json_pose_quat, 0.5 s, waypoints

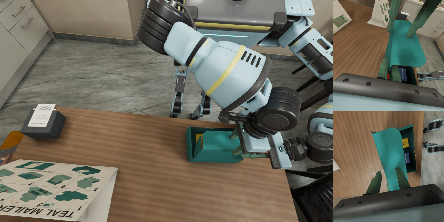R 554 13 1026, 6 -1 -100, -100 0 -6, 40. L 565 74 961, 0 -87 -50, -100 1 0, 8. Base. Camera 705 -225 1497, -48 2 -87, -3 100 4
{"right": {"position": [0.554, 0.013, 1.026], "rotation": [0.020, -0.706, 0.707, -0.025], "gripper": 0.040}, "left": {"position": [0.565, 0.074, 0.961], "rotation": [0.355, 0.610, -0.614, 0.353], "gripper": 0.008}, "base": [0.000, 0.000, 0.000]}

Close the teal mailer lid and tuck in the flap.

{"right": {"position": [0.554, 0.013, 1.008], "rotation": [0.083, -0.701, 0.703, -0.085]}, "left": {"rotation": [0.355, 0.613, -0.612, 0.352], "gripper": 0.005}}
